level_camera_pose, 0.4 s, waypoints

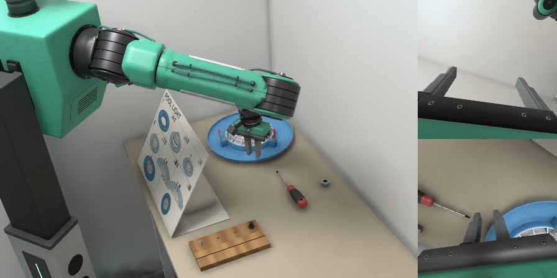R 32 1106 1464, 1 100 1, -84 0 54, 22. L -298 795 1609, 95 -27 13, 27 96 2, 110. Base. Camera 1202, -6 58 81, 99 10 0
R508777616501600501416500554022 L426699652595473513527596502110 B500500500

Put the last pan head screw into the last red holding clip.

R507780579501600500402501522022 L426699652595474514527596502110
